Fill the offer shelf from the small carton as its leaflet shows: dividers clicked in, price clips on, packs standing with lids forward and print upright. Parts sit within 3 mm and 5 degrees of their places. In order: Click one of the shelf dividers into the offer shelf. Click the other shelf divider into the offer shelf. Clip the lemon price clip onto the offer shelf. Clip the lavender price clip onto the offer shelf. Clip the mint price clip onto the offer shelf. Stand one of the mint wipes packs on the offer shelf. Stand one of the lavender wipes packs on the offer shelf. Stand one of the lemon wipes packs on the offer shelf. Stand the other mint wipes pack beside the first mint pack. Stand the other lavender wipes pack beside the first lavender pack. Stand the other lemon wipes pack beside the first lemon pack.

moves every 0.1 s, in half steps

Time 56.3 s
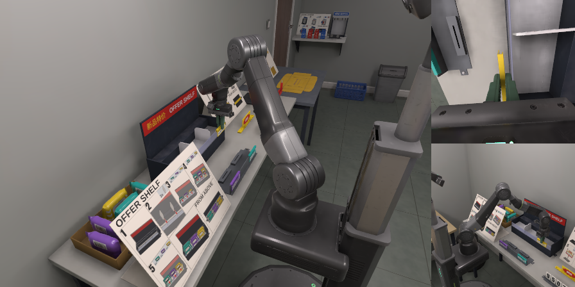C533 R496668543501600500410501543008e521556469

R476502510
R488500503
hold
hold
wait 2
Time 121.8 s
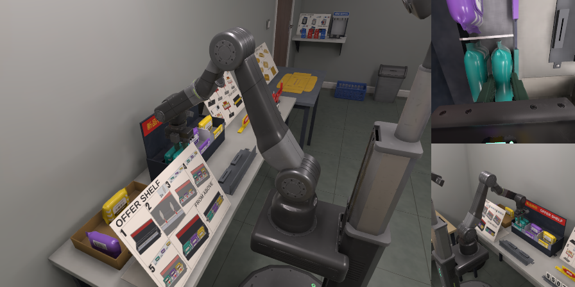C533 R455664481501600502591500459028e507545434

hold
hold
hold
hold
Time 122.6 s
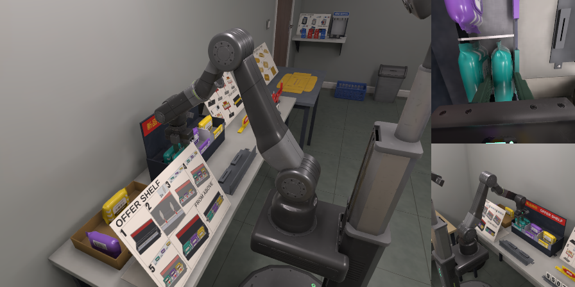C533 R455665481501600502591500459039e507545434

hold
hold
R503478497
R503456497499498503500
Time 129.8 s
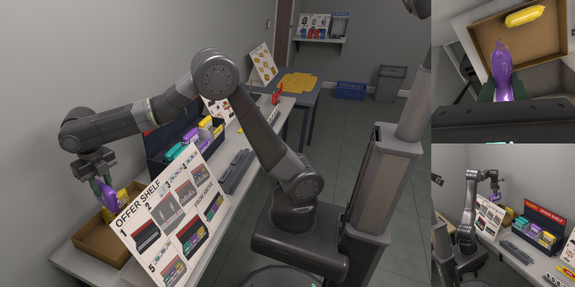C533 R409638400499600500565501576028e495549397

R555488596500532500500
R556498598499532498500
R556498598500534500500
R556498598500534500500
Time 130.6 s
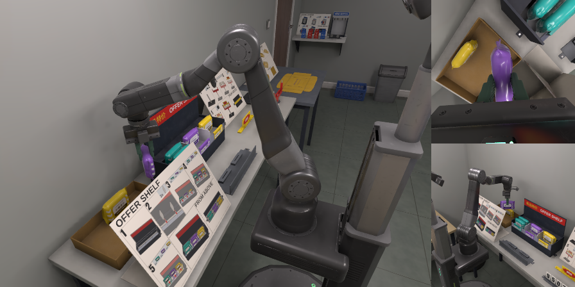C533 R432638443499600499594501535028e511540414

R554498597502532499500
R556500598501532497500
R556500598500534500500
R555500596500534500500
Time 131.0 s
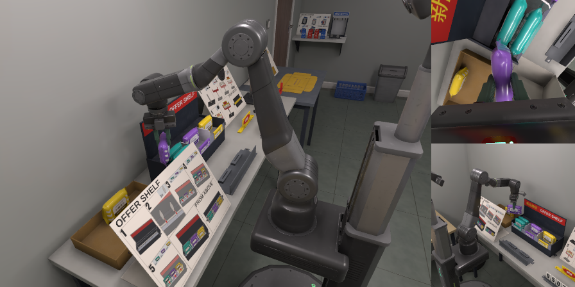C533 R444638464499600499599501510028e515538421

R555498596502532499500
R555498596502532499500
R555498596500534500500
R555498596500534500500
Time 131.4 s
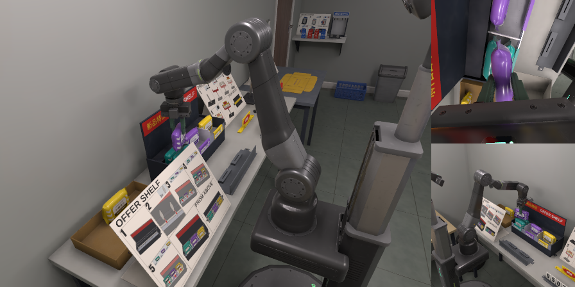C533 R456638485499600499599501485028e518539429

R555500596502532499500
R555500594502532499500
R554500592502532499500
R547502582502526499500
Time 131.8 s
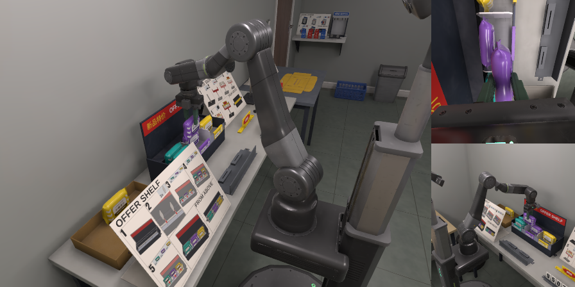C533 R467639506499600499592500462028e519541439

R539508566500516500500
R523514540
R514518518502502499500
R506510504
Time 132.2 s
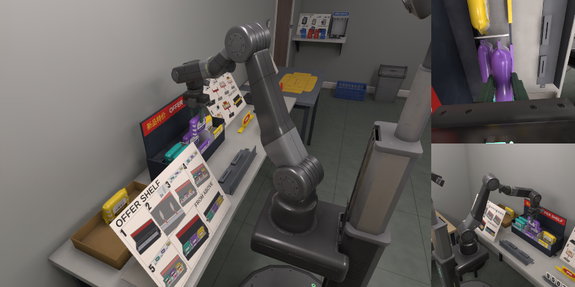C533 R472643515499600499590500457028e519543445

hold
hold
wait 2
R498498496
R498498494
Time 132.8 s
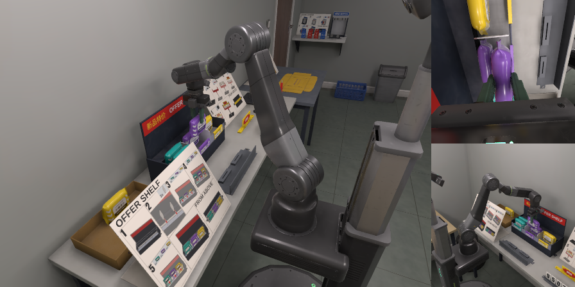C533 R472643514500600500590500457028e519543445

hold
hold
hold
R505518496502498499500
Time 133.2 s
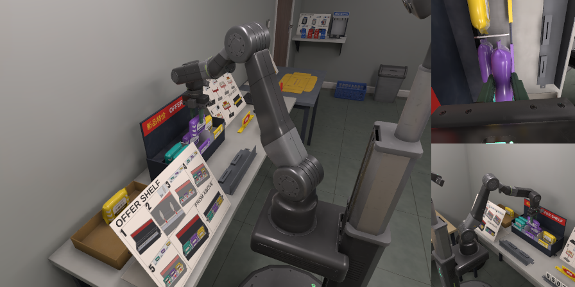C533 R471643514500600500590500457028e519543445

R504542494506496498500
R502558495
R501560497
R502554499
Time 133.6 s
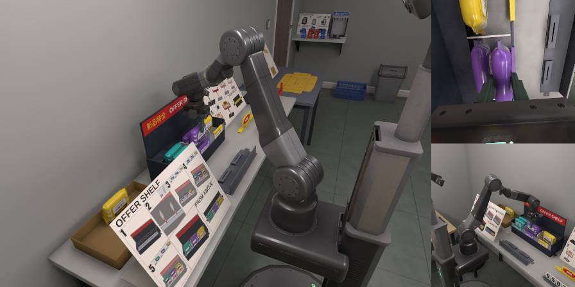C533 R471656514501600502591500459028e515546448

R503546497
R501534497500500500500
R497526499
R498518501
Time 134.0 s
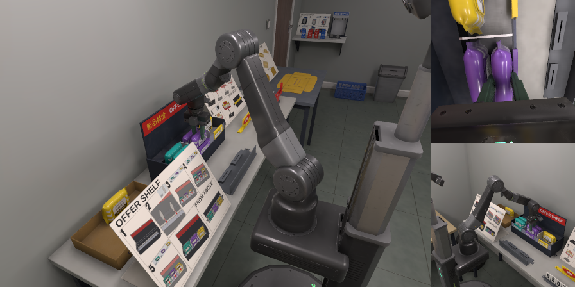C533 R471664514501600502591500459028e512549451

R500512500500500500511
R501506497
hold
hold
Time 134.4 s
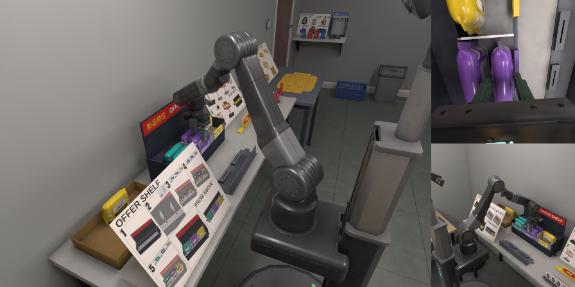C533 R471665514501600502591500459039e511550452

hold
hold
hold
hold
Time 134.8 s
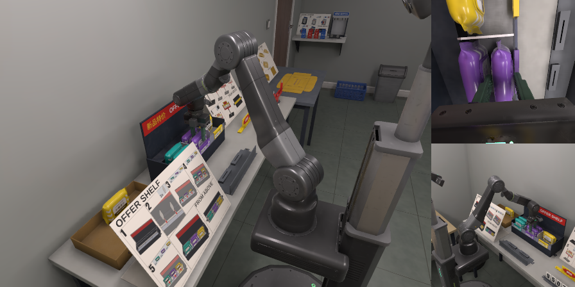C533 R471665514501600502591500459039e511550452

hold
R503476497
R503452497
R499438492499500503500
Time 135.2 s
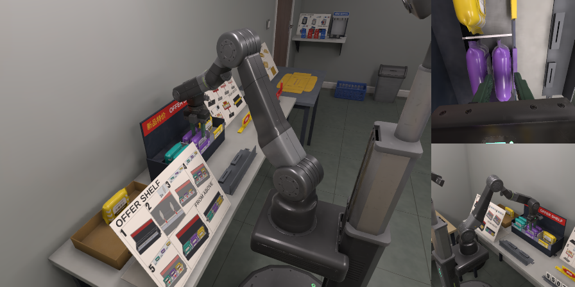C533 R471659513501600502591500459039e513548450

R490438480
R471454451498500501500
R452476421
R443490407
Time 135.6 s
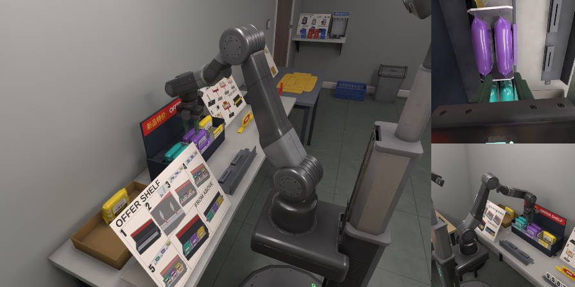C533 R465651504500600501591500459039e515544442

R444496402500502500500
R445498404
R443498405
R443500405
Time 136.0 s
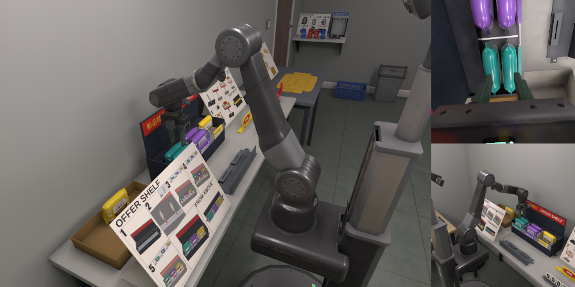C533 R450651481500600501591500458039e512542432

R443500405
R443498407
R440500408498502501504
R431500414
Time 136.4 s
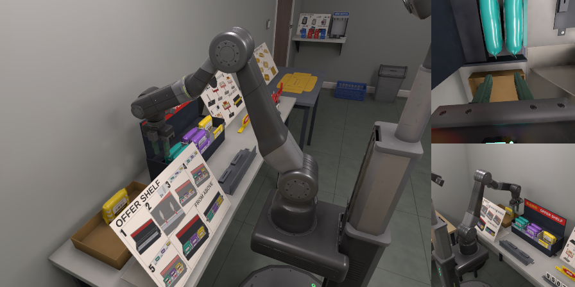C533 R437651460501600501590500457039e507543424

R427502418
R423502424
R417502431
R413502437
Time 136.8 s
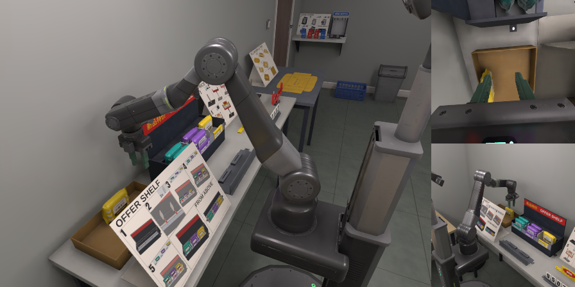C533 R419651444501600500590500457043e497548417

R412506439
R411514442
R415522447
R435538458
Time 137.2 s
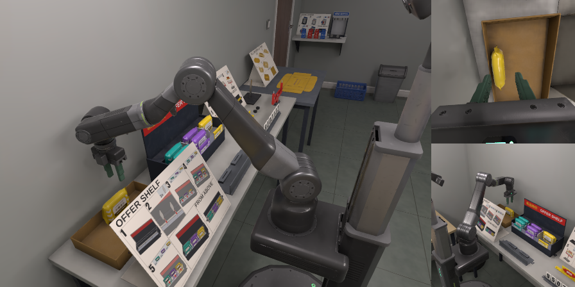C533 R400655432501600500590500457043e483558412

R458550472501502502500
R479544487
R494530496
R500512500
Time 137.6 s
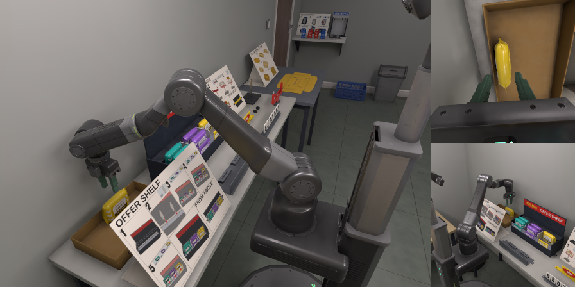C533 R395664429500600501590500456043e477565410

hold
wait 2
R503500503
R504500505
R506498504
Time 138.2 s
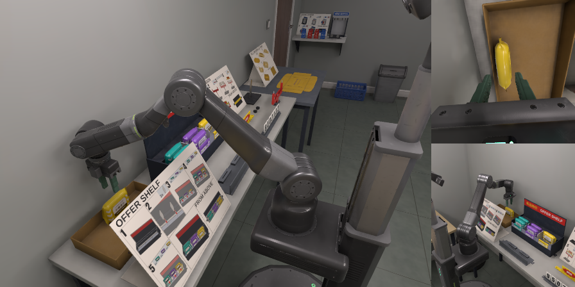C533 R395665430500600501590500456043e477565410

hold
R503498501
hold
hold
R503514501498500501500
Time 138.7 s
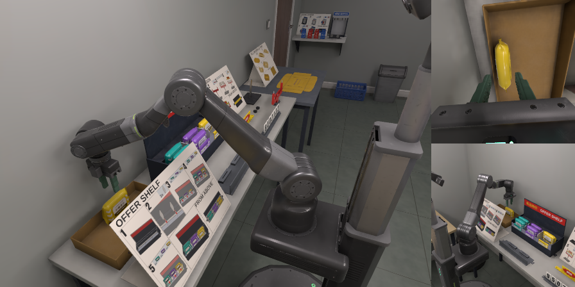C533 R395664430500600501590500456043e477565410

R503534501
R503550501
R504554498
R502548499498498501500
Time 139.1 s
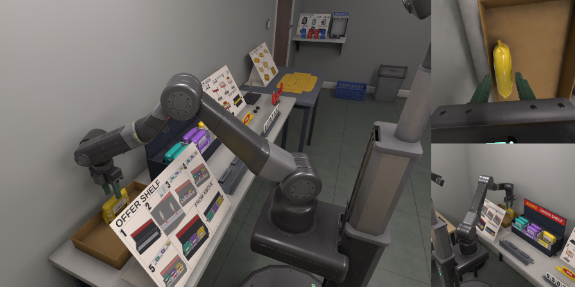C533 R395674430500600500590500456043e473569411

R502540499
R503528501500500500500
R503518501
R503508501
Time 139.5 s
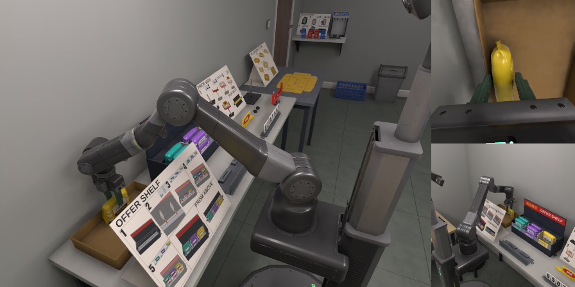C533 R395681430500600499590500457043e471572411

hold
hold
R503498501500500500483
hold
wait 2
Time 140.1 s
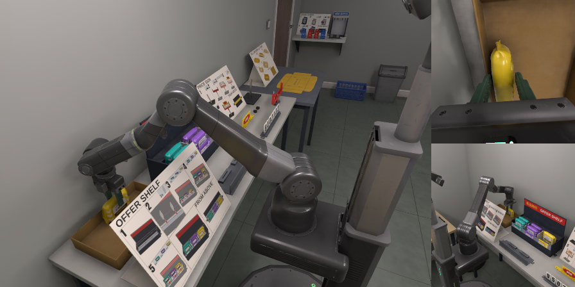C533 R395682430500600500590500457039e471572411

hold
hold
hold
R503498501500500500497
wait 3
R502476499
R503450501
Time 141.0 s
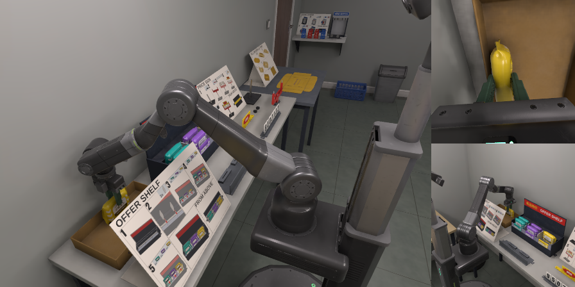C533 R395682430501600500590499457029e471572411

R503426501
R503414501
R501400502
R503394503
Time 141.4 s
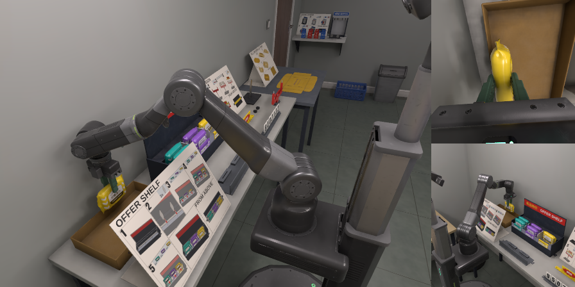C533 R395666430500600500590500457029e477564411

R514392507
R526398515
R549414529
R570438542
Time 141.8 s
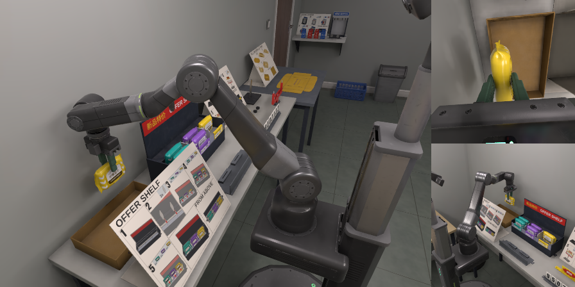C533 R401642433500600500590500457029e487555412

R583464552
R588486559
R586498566500498500500
R580500573
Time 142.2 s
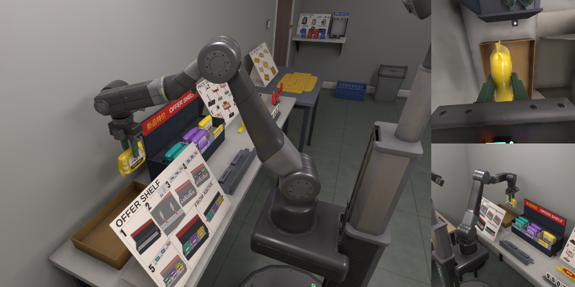C533 R419637446500600499590500457029e501546417

R574498579
R568498584
R564498586
R561498589
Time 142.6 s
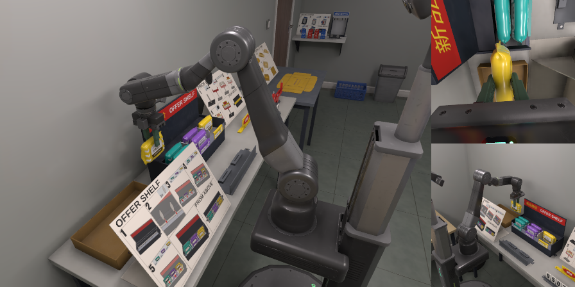C533 R434638464500600499591500458029e508542423

R559500590
R559500590
R559498590
R559498588
